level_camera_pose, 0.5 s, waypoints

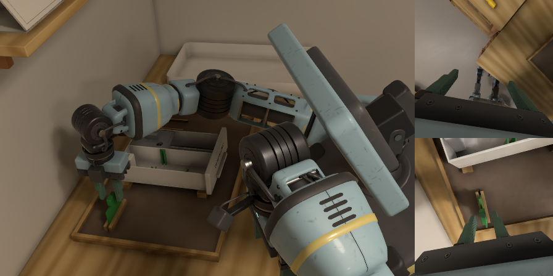R -290 814 887, 1 100 1, 97 0 -23, 34. L 57 621 511, 0 100 0, -23 0 97, 110. Base. Camera 903, -4 60 80, 100 7 0
R428704472501600501597500477034 L514655378500600500477500597110 B500500500

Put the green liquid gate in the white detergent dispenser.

R428706472
